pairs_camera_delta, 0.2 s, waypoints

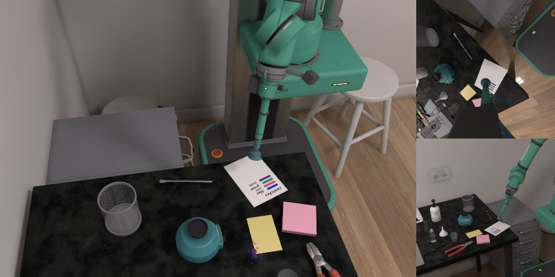R 113 46 980, -12 89 45, 44 -36 83, 40. Camera 1571, 0 -67 -74

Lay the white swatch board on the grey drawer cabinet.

position x=+8 y=+11 z=+9 rotation rx=+0.0 ry=-0.7 rz=-0.7
